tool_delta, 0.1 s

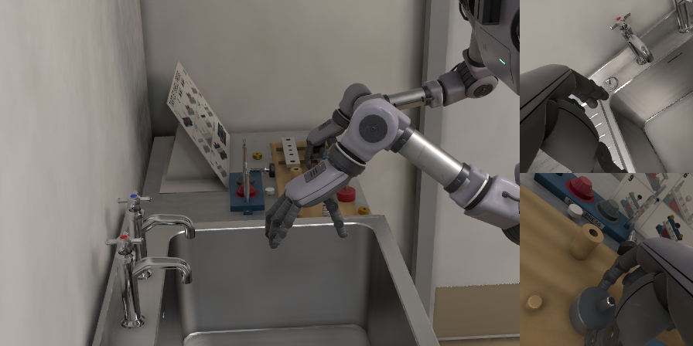R 147 888 2072, -1 100 0, -100 -1 0, 30, tips 14 14 124, 23 74 126, 5 44 70, -11 40 62, -27 38 56. L 63 630 1188, 0 100 0, 100 0 4, 96, tips 15 12 123, 26 -105 124, 5 -106 125, -16 -106 122, -40 -102 103. Base. Camera 923, -1 40 92, 100 3 0

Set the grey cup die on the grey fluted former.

R500500500500500500485t502517498i499485497m500500497r500500497l500500498 B500500500
